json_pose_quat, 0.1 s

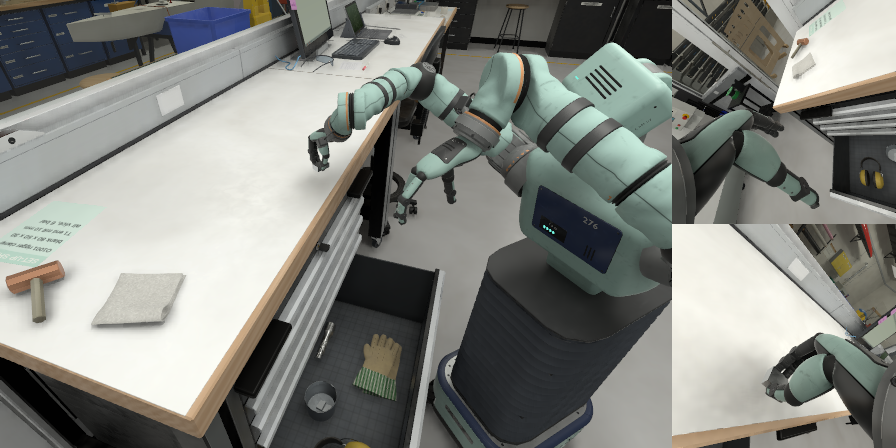R 534 -439 845, 2 -8 -100, 19 -98 8, 16, tips 13 24 105, 17 52 106, 3 53 105. L 528 -29 970, 0 0 -100, -100 0 0, 81, tips 13 10 103, 18 -89 104, 3 -90 105. Camera 862 332 1302, -35 -71 -62, -90 44 0
{"right": {"position": [0.534, -0.439, 0.845], "rotation": [0.040, 0.995, 0.094, 0.008], "gripper": 0.016, "thumb": [0.013, 0.024, 0.105], "index": [0.017, 0.052, 0.106], "middle": [0.003, 0.053, 0.105]}, "left": {"position": [0.528, -0.029, 0.970], "rotation": [0.000, 0.707, -0.707, -0.001], "gripper": 0.081, "thumb": [0.013, 0.010, 0.103], "index": [0.018, -0.089, 0.104], "middle": [0.003, -0.090, 0.105]}}

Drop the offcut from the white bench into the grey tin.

{"right": {"position": [0.517, -0.431, 0.848], "rotation": [0.037, 0.984, 0.176, 0.009], "gripper": 0.001, "thumb": [0.015, 0.043, 0.098], "index": [0.017, 0.039, 0.101], "middle": [0.003, 0.048, 0.103]}}
